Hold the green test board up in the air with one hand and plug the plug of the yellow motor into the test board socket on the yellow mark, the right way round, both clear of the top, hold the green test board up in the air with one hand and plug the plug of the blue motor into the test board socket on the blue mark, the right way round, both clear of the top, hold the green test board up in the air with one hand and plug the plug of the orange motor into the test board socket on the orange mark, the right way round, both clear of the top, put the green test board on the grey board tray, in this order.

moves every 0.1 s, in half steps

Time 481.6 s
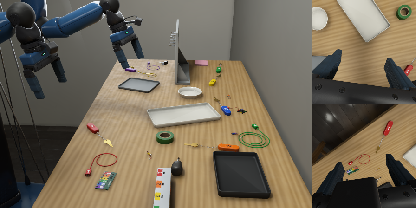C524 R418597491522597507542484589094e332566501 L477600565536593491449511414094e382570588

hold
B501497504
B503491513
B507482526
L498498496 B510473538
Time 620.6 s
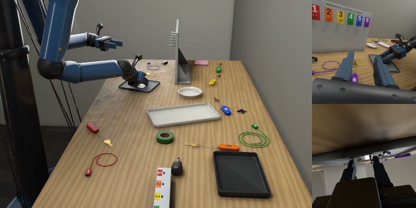C524 R481647636532558575408500539038e403595542 L448617698583500444444500417044e364598661

hold
R500500500500500500513
hold
hold
hold
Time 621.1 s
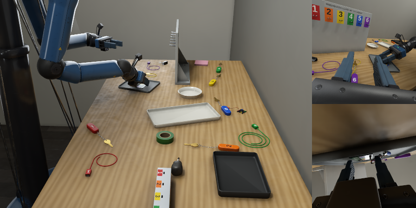C524 R481648636532558575408500539052e403595542 L448617698583500444444500417044e364598661

hold
hold
hold
hold
hold
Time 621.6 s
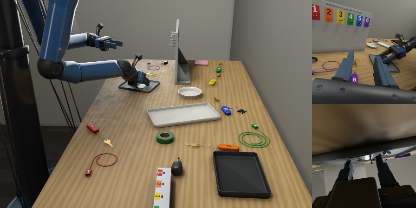C524 R481648636532558575408500539051e403595542 L448617698583500444444500417044e364598661

hold
hold
hold
hold
hold
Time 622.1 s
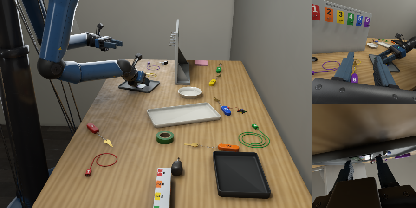C524 R481647636532558575408500539051e403595542 L448617698583500444444500417044e364598661

hold
R500498500
R500492500
R498482498
R496472498
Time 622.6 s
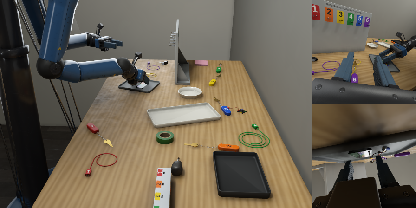C524 R481645635532558575408500539051e402594542 L448617698583500444444500417044e364598661

R494460497
R487452495
R479444492
R475438491
R475444491
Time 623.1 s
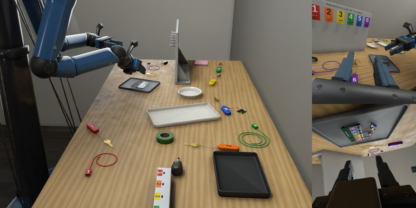C524 R476630633532558575408500539051e398592537 L448617698583500444444500417044e364598661

R479452492
R483464494
R490478497
R496488498
hold
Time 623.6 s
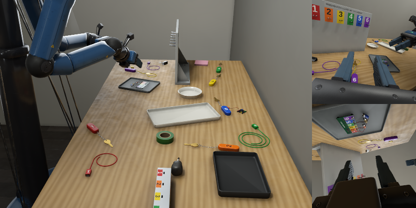C524 R473623632532558575408500539051e397590533 L448617698583500444444500417044e364598661

R500500500
hold
hold
hold
hold
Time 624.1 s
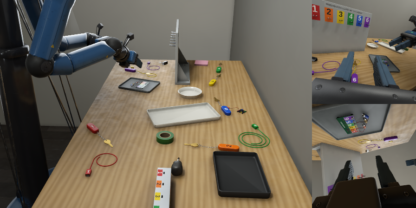C524 R473623632532558575408500539051e396590533 L448617698583500444444500417044e364598661

hold
hold
hold
hold
hold
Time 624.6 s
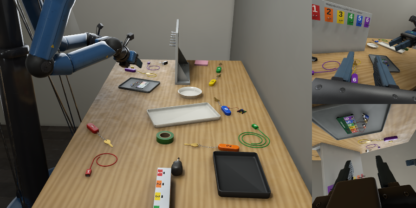C524 R473623632532558575408500539051e396590533 L448617698583500444444500417044e364598661

hold
hold
hold
hold
hold
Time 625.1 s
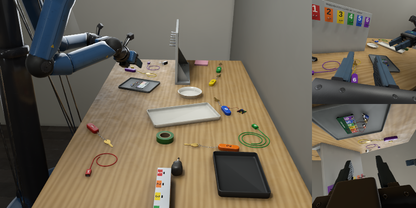C524 R473623632532558575408500539051e396590533 L448617698583500444444500417044e364598661

done
